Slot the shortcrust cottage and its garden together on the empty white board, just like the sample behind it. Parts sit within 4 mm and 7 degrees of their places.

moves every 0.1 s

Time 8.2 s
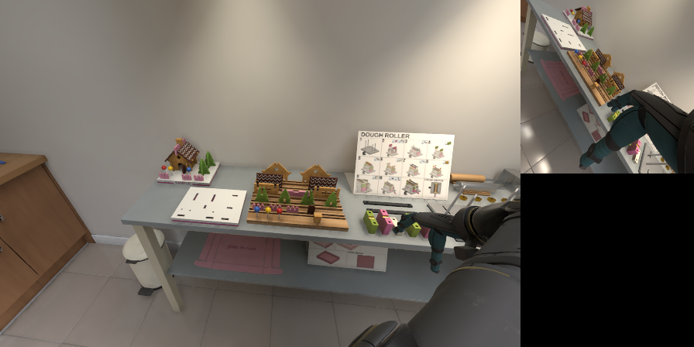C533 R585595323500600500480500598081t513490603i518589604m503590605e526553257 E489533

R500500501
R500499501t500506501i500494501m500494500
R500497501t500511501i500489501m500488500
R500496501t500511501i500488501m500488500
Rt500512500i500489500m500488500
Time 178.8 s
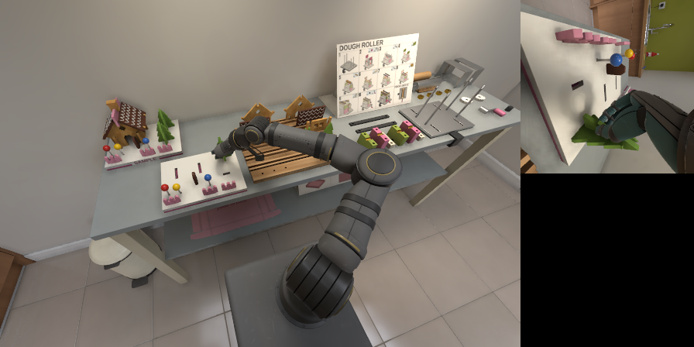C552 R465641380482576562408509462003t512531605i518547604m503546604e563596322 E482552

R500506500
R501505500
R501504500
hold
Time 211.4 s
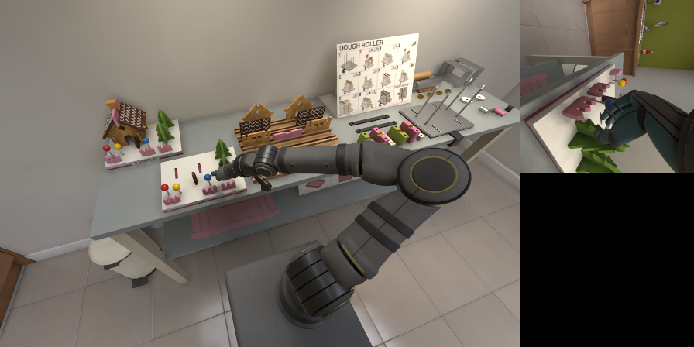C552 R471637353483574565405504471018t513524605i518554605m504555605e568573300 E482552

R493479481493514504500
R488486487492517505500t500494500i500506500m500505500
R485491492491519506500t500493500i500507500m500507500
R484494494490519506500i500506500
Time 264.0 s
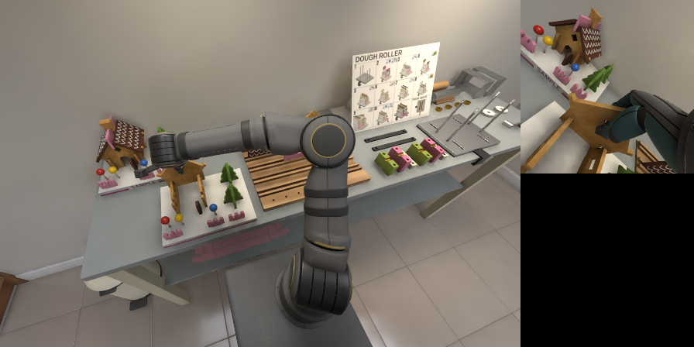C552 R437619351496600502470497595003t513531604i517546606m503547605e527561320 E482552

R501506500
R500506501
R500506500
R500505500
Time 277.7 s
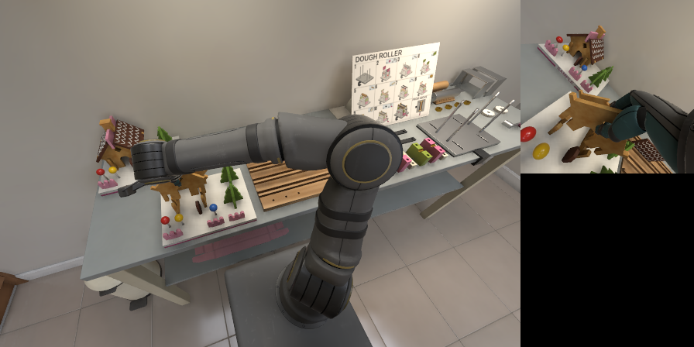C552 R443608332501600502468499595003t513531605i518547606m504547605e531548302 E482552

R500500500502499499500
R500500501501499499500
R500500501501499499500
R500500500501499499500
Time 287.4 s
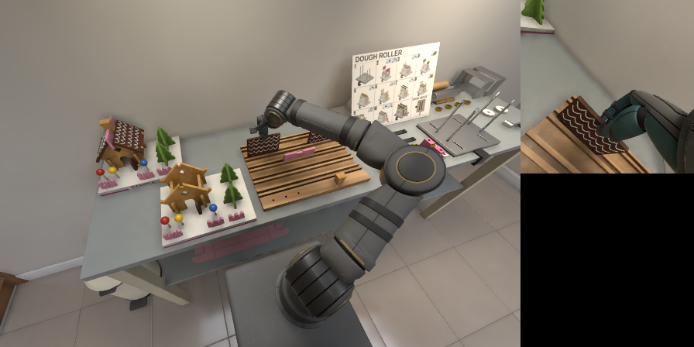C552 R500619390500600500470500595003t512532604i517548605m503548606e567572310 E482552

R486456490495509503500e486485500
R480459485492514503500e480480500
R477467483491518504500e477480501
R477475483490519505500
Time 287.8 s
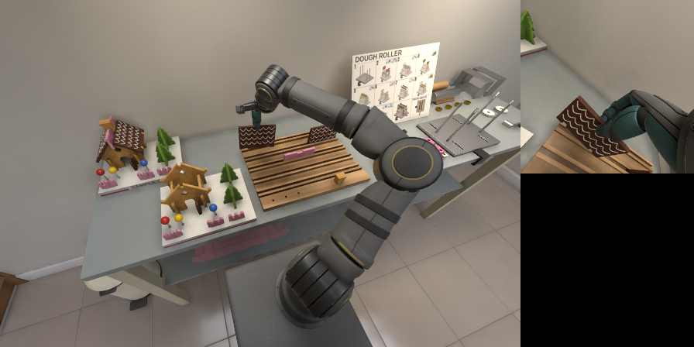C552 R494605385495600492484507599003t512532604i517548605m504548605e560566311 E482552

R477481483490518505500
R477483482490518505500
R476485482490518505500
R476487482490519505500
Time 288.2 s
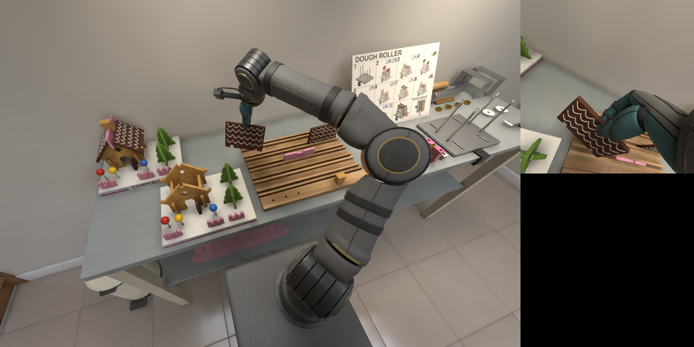C552 R485598378486597482507519598003t512532604i517548605m504548605e552560311 E482552

R476489481490519505500
R475489481491518505500e480494503
R475490480491518505500
R475492480490518505500
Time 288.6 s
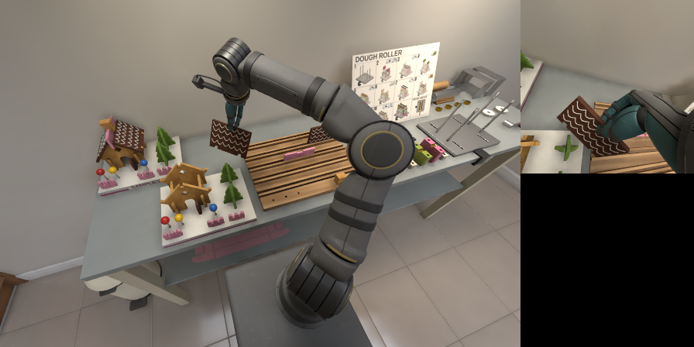C552 R476594371475593475527532591003t512532604i517548605m504548605e545558312 E482552

R475492480490518505500
R475493480490518505500
R475493480490519505500
R475494480490519505500e483498503
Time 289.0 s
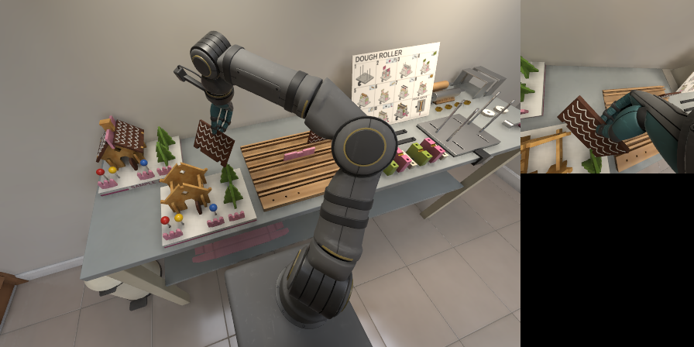C552 R466591363463588471545545577003t512532604i517548605m504548605e538555312 E482552

R475495480490518505500e484500504
R475496479490518505500e485500503
R475498479490518505500e485500501
R474499479490519505500e486499501
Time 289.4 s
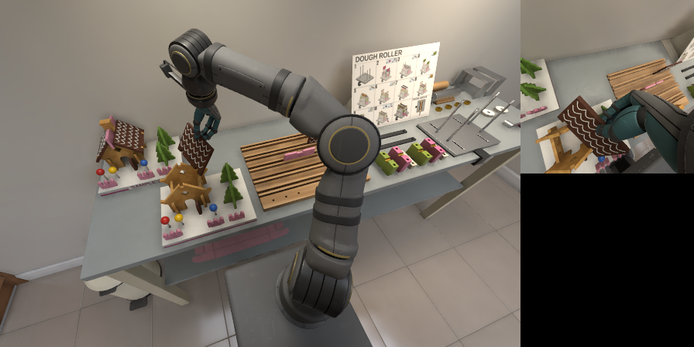C552 R456590355450582471558556559003t513532604i517548605m504548605e532555313 E482552

R474501479490518505500e487500501
R474504478490518505500e488500501
R473509477491518505500e490501501
R473516477491518505500
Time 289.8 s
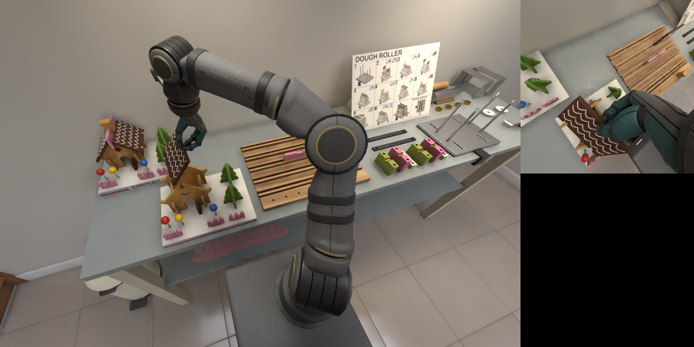C552 R446591347439575474566566537003t513532604i517548605m504548605e527555313 E482552

R477527481493514504500
R483535486495510503500
R491532492497505502500
R497524497
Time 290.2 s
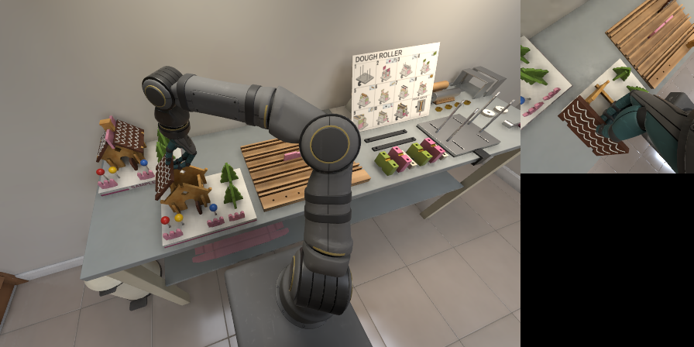C552 R438602341433571478567571522003t513532604i517548605m504548605e526556314 E482552

R500513500e502504505
R501505501
hold
hold
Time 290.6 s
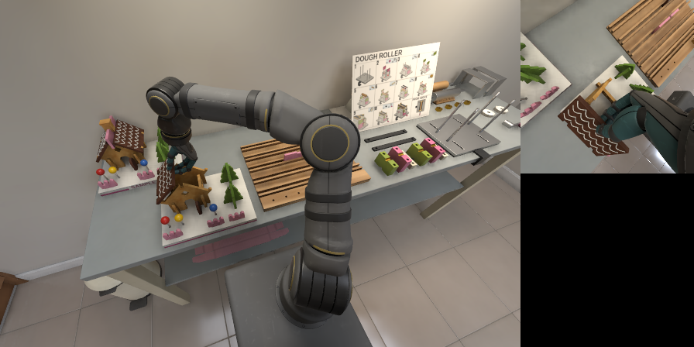C552 R438605341432570478567571522003t513532604i517548605m504548605e526557315 E482552

hold
hold
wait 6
R501500500501499500500
R501501500
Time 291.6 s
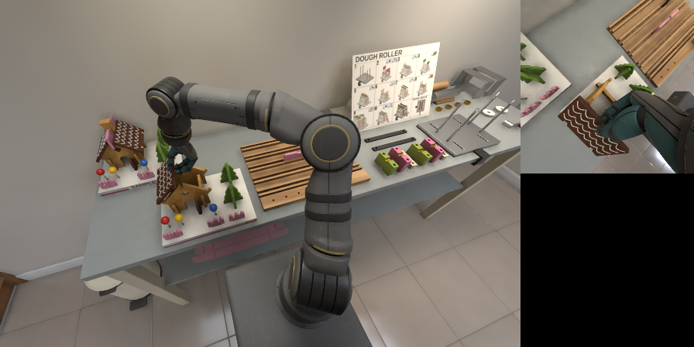C552 R438605341433571478567571523003t513532604i517548605m504548605e526557315 E482552

R501501500501499500500
R501501501501499501500
R501502501501498501500
R500503500i500491496m499495498
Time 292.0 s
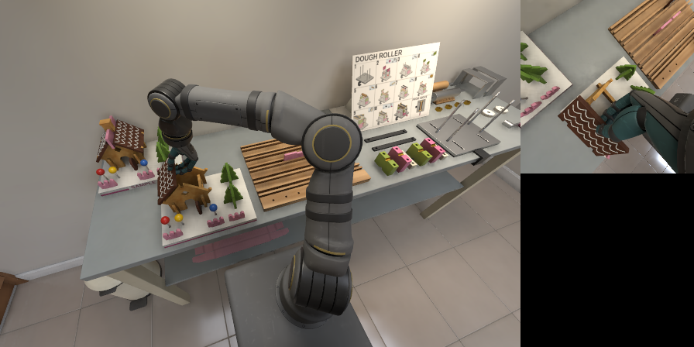C552 R438606341432570478566571525003t513532604i517548605m504548605e527557315 E482552

R500505500501499500500
R500505500
R501506501
R501505501
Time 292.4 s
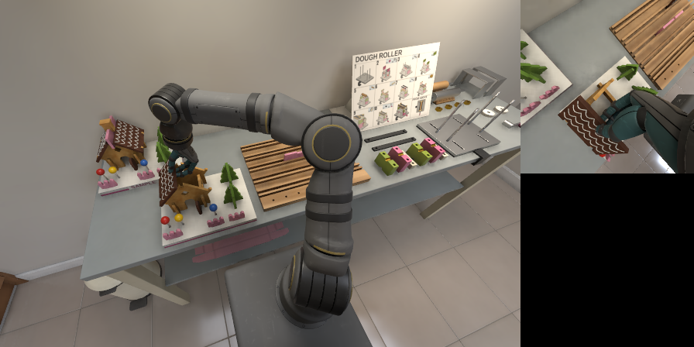C552 R438608341433571478566571526003t512532604i518548605m502548605e527557315 E482552

R501506501
R501506500
R501506500
R501505500
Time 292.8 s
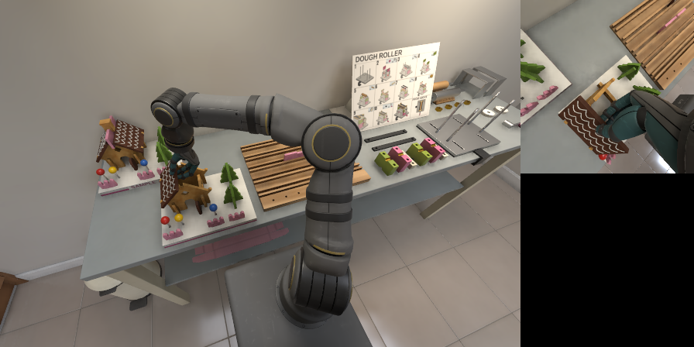C552 R438611341433571478566571526003t512532604i518548605m502548605e527557315 E482552

R500505501
R500504500
hold
R501499500
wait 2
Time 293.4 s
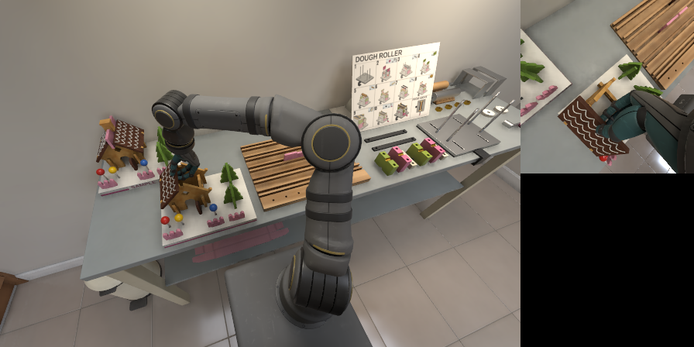C552 R438612341433571478566571526003t512532605i519548605m503548605e527557316 E482552

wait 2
Rt500514495i500492497m501496498
Rt500512496i500493498m501497499
Rt500505498i500497499m500499499
Rt500499500i499500500m499500500
Rt500499500i499501500m499501500
Rt500498500i500502500m500502500
Rt500498500i500502500m500503500
Rt500495500i500504500m500505500
Ri500504500m500504500
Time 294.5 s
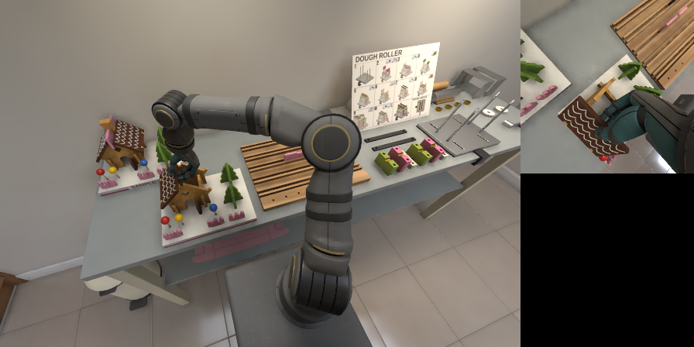C552 R438612341433571478566571526013t512527605i518552605m502552605e527557315 E482552

Ri500502500m501502500
hold
hold
R505496502
R510491503
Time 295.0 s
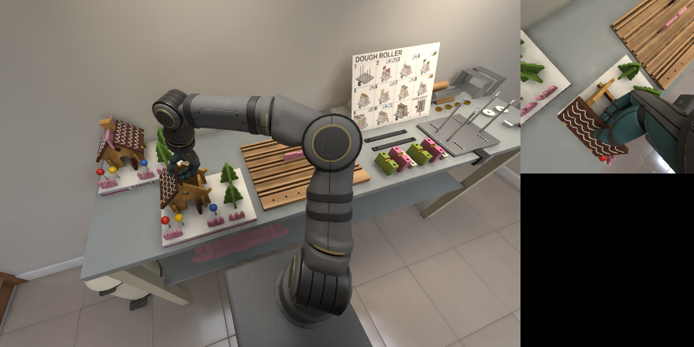C552 R439611341433571478566571526016t512525605i518553605m503553605e527557315 E482552

R522484508
R533479514501498500500
R545482522503495499500e529497491
R552489527505490497500e531501493
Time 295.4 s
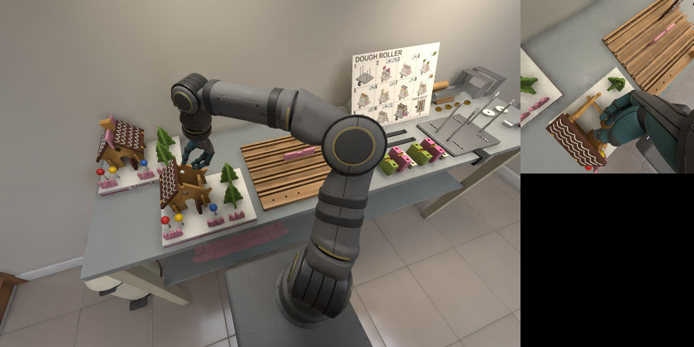C552 R449605346433571478565570528016t512525605i518553605m503553605e535555312 E482552

R553497530507486496500e530504495
R550501529509483495500e527504495
R546503528510482494500e524505496
R545504527510481494500
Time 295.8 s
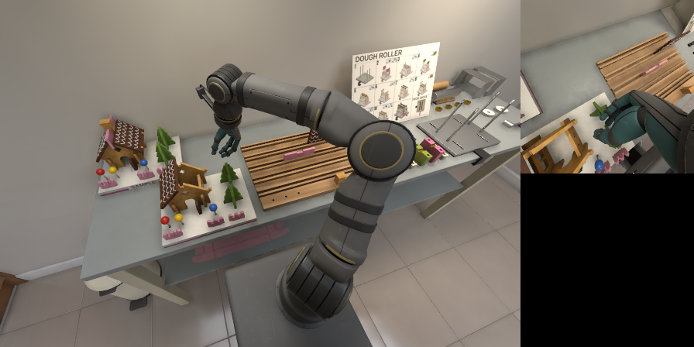C552 R470605357444578473561561551016t512525605i518553605m503553605e545556310 E482552

R544505526510481494500
R544505526510481494500
R543504526510481494500e523509496
R543504526510481495500
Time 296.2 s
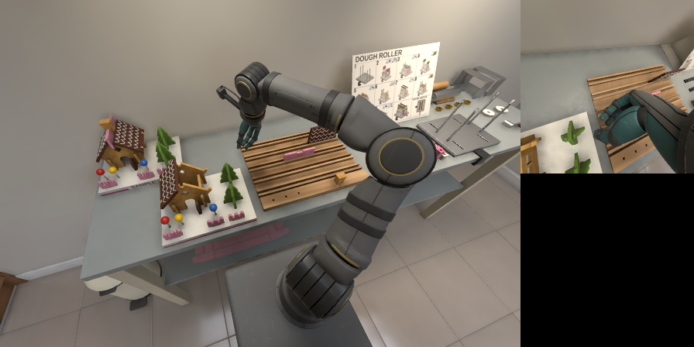C552 R486607367457585471550550571016t512525605i518553605m503553605e553559308 E482552

R544504526510481495500
R544505526510482494500i500501500
R544505525510482494500e521512495
R543505525510481494500e521514495
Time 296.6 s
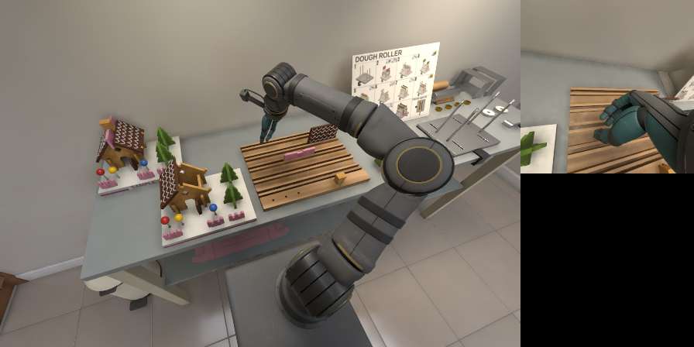C552 R503609376469591473534537587016t512525605i518554605m503553605e561563306 E482552

R544505525510481495500e521515495
R543504526510481495500e520516495
R543504525510481495500e519517496
R543505525510481494500e518518496
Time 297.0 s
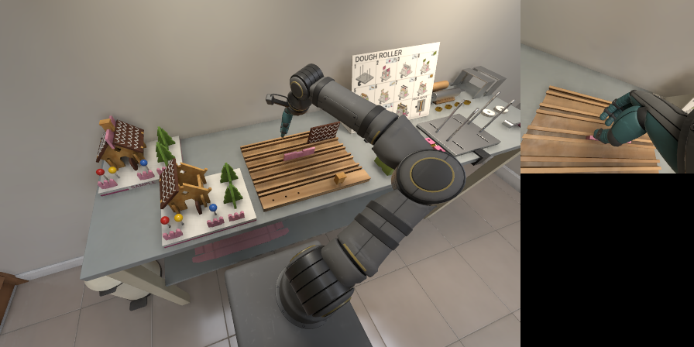C552 R519611385481596479513524596016t512525605i518554605m503553605e569569305 E482552

R544505525510481494500e517519497
R544505525510481494500e516520498
R544505525511481495500e516521499
R544505525511481495500e514522500
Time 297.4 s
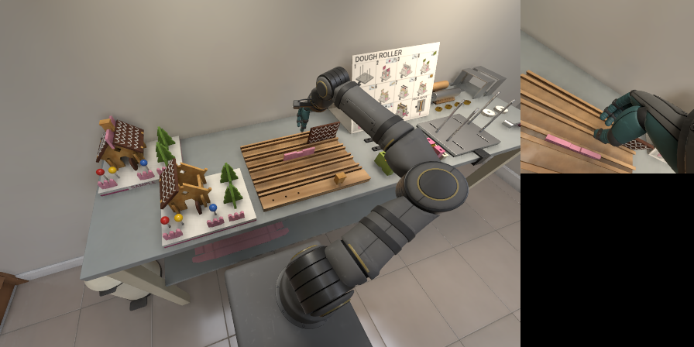C552 R535613395492599488491511599016t512525605i518554605m503553605e575576304 E482552

R547506527510482495500e511524503
R550506529509484495500e507525508
R550507529507487495500e503523512
R546508526505491497500
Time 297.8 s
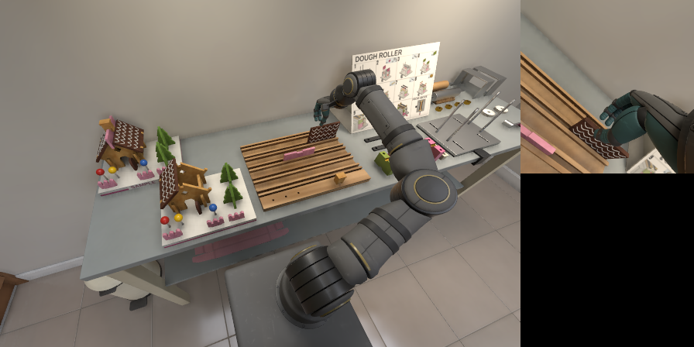C552 R553615405499600498472502596016t512525605i518554605m503553605e578585306 E482552

R533511519503495498500
R519512511
R507509505
hold
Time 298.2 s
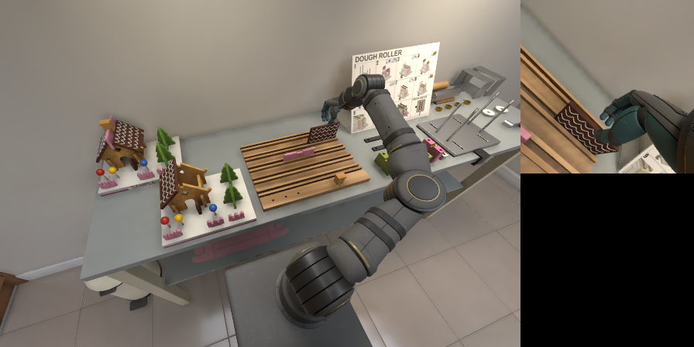C552 R561619409500600500469500595016t512525605i518554605m503553605e577589309 E482552

hold
hold
R500500500
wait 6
R499500500
hold
hold
hold
R498504499
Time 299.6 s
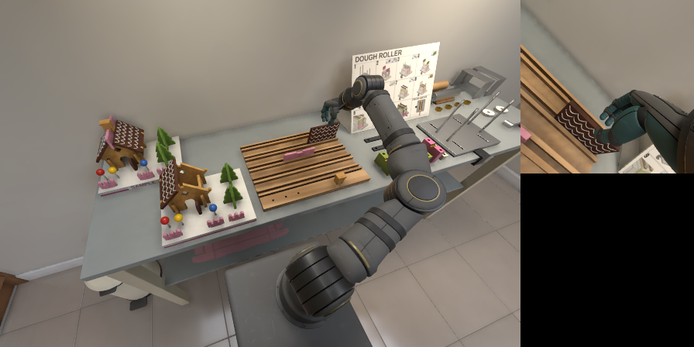C552 R560619409500600500470500595016t512525605i518554605m503553605e577589309 E482552

R497509499t500504500i500498500m500497500
R497513499t500506500i500495500m500495500
R498513500t500506500m500495500
R499509500t500506500i500495500m500495500
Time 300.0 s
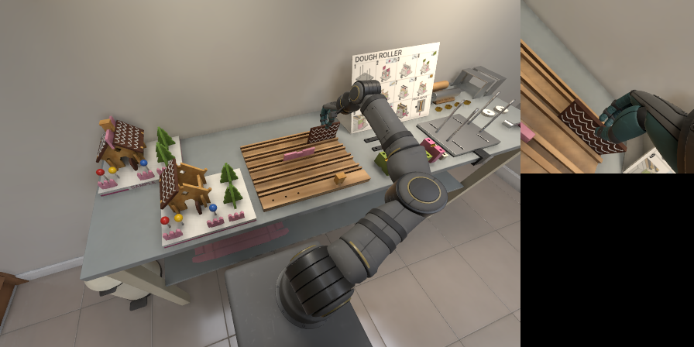C552 R560623409500600500470500595008t512529605i518550605m503549605e578590308 E482552

Rt500506500i500495500m500494500
R499501500t500501500i500495500m500500499
Rt501506498i500498499m500498499
Rt502511496i499496498m501497498
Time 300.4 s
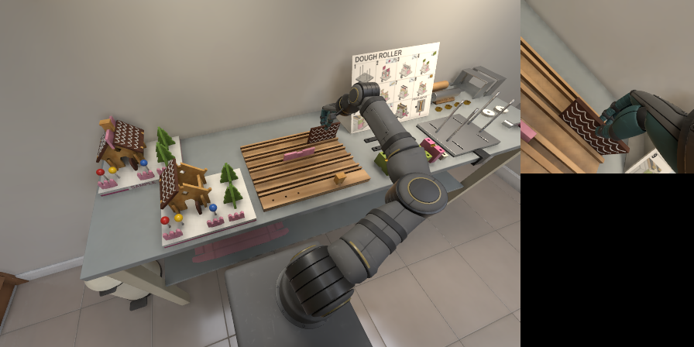C552 R560624409500600500470500595005t512530606i518547606m503548605e579590308 E482552

R500500500t502516494i499493497m501495498
R500494500t502515494i499492496m500494497
R498486500
R492475497500499499500e496491501
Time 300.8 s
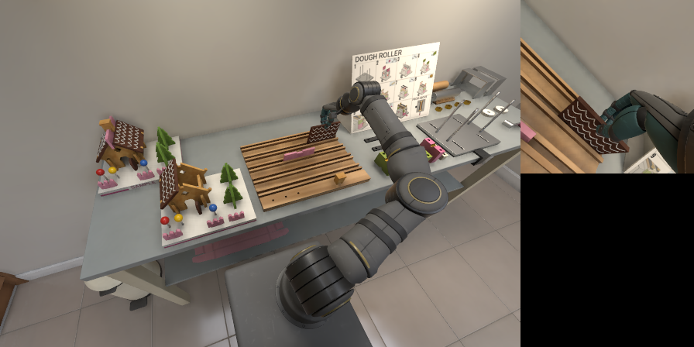C552 R560623409500600500470500595003t512532605i518548605m503548605e578590308 E482552

R484468492500498499500e496487500
R470469483499494498500e498485495
R458474476498490497500e498484494
R452482472497485496500
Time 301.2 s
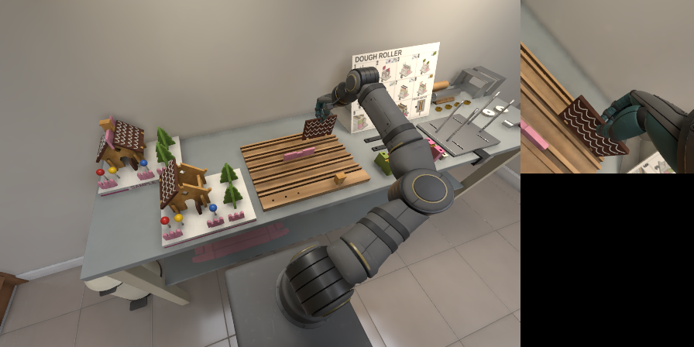C552 R550612404502600499463502593003t513532604i517548605m503548605e577585307 E482552

R451487472497482495500
R452490473497479494500
R453491474497479494500e494494505
R454492474497479494500
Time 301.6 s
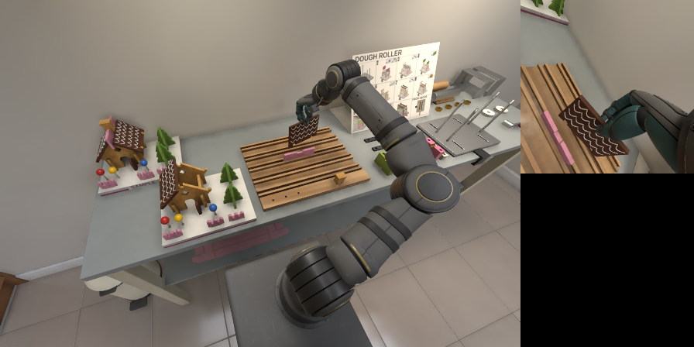C552 R533608394510599497442508581003t513532604i517548605m503548605e576581307 E482552

R454492474496479495500
R454492474496479494500
R454492474496480494500t500514495i500491497e486493512
R454492474497480494500e484494514
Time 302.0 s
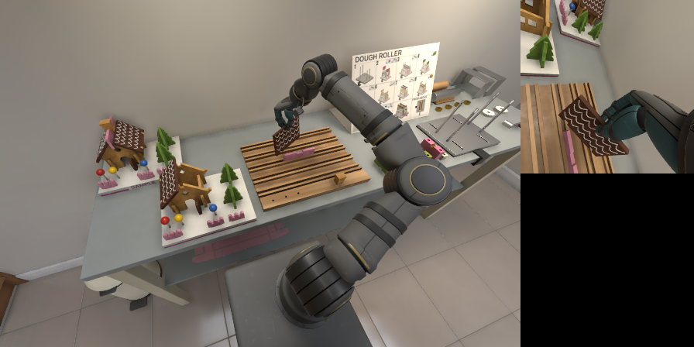C552 R516605384519598497424517563003t513532604i518548605m503548605e572578310 E482552

R454492474497479495500
R454491474497479495500
R454491474496479494500
R455492474496480494500e474492517
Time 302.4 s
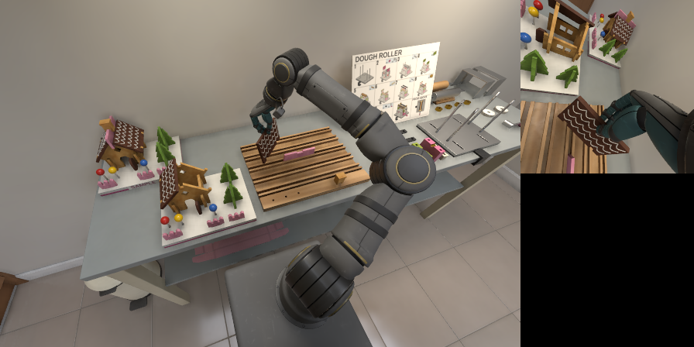C552 R500602374526596499412525541003t512532605i518548605m503548605e565575315 E482552

R455492474496480494500e472494518
R455492474497480495500e470494517
R454492474497479494500e466493516
R454492474497479494500e462493515
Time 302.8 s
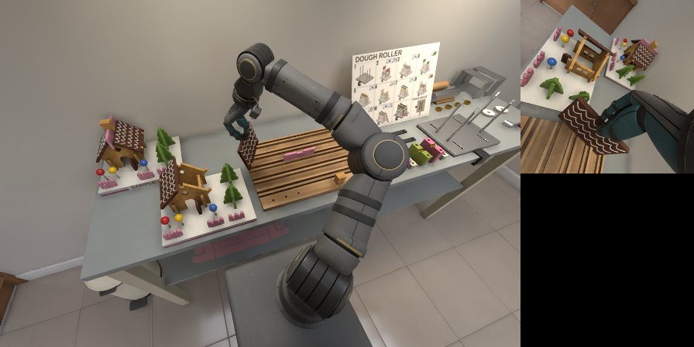C552 R484599365534594503407533516003t512532605i518548605m503548605e554572321 E482552

R455492474497479494500e460494513
R455492473497480495500e458494511
R454492472497480495500e455495509
R451493471497481495500e451496507
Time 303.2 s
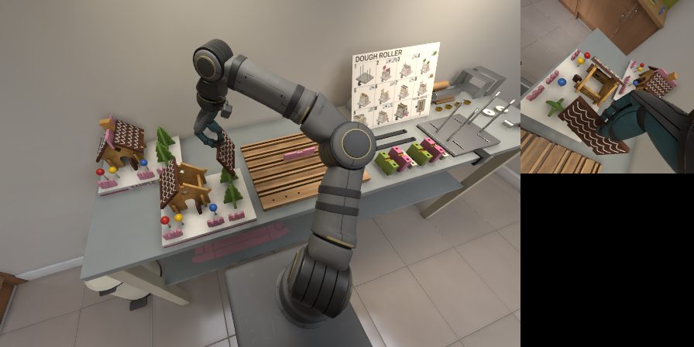C552 R467596355539592509409540490003t512532605i518548605m503548605e538570326 E482552

R450495470497484495500e449497504
R454503473498488497500e457500502
R463512478499493498500e468503502
R477517487
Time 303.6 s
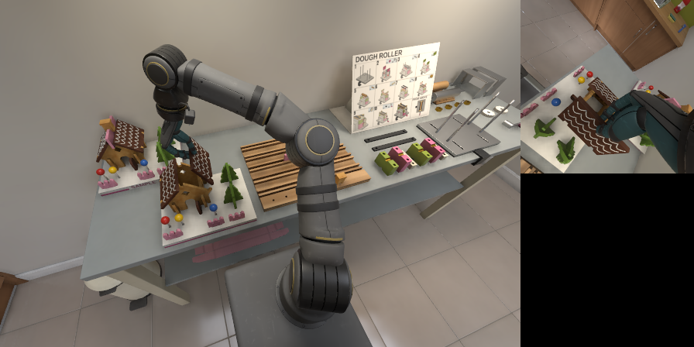C552 R450597345542590513414544474003t512532605i518548605m503548605e522570327 E482552

R489517494500499500500
R498511499
R501505500
hold
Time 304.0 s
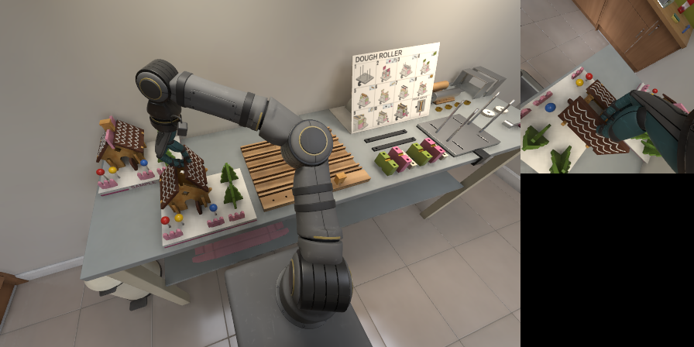C552 R447602344542590513414544473003t512532605i518548605m503548605e521571328 E482552

hold
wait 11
R502500500500499500500
hold
R501501500500498499500
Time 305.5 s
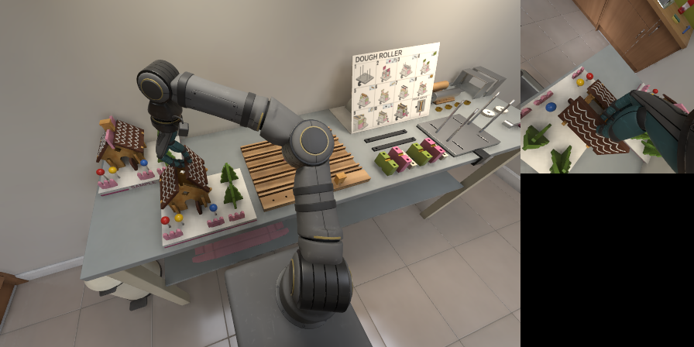C552 R448602344542590514415544472003t512532605i518548605m503548605e522571328 E482552

R501501500
R501502500500498499500
R501503500500499499500
R501504500500499499500
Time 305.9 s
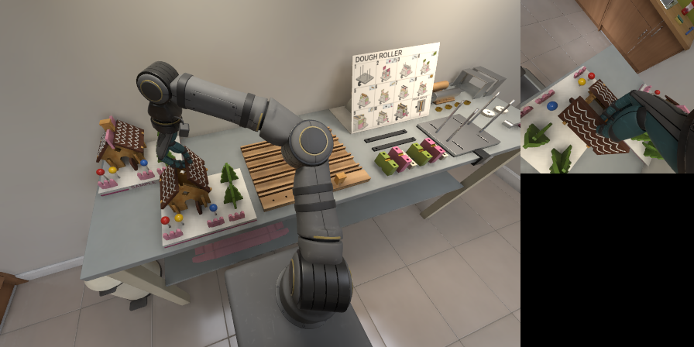C552 R448603344543589515416545471003t512532605i518548605m503548605e521571328 E482552

R501504500
R501505500
R501505500
R500505500
